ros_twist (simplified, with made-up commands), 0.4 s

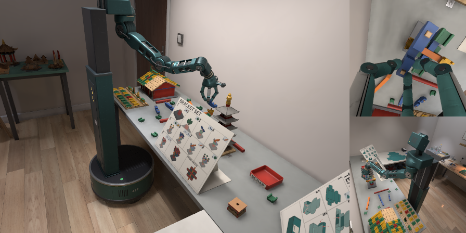R 402 -514 187, 4 0 -100, -98 21 -4, 23, tips 0 -21 152, 16 9 151, -16 10 151. Base. Camera -503 -1500 729, 50 74 -45, 84 -53 5

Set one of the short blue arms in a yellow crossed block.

twist: {linear: {x: 0.000, y: 0.000, z: -0.031}, angular: {x: 0.00, y: 0.00, z: 0.00}}
gripper: {position: 0.007}
thumb: {thumb_x: 0.000, thumb_y: 0.000, thumb_z: 0.000}
index: {index_x: 0.000, index_y: 0.002, index_z: 0.000}
middle: {middle_x: 0.000, middle_y: 0.000, middle_z: -0.002}
cmd_vel: {linear: {x: 0.000, y: 0.000}, angular: {z: 0.000}}
